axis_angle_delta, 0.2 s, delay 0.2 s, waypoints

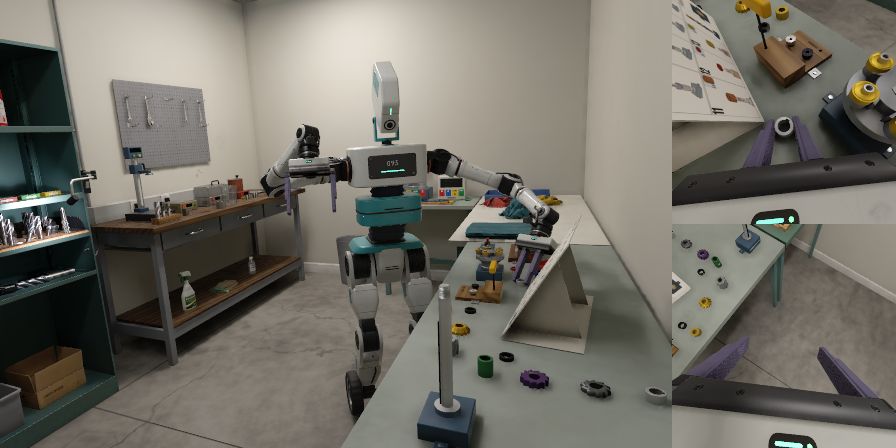R 570 -382 1120, 46 -7 -88, -14 -99 0, 128. L 551 333 801, 28 -55 -79, -89 -45 0, 33. Base. Camera 1921 -491 1325, -97 13 -19, 15 99 -7

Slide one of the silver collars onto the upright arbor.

right position: 0.0 0.0 0.0
left position: 0.1 0.0 2.8; rotation: 0.15 -0.22 0.96 0.6; gripper: 0.0
base: 0.0 0.1 0.0
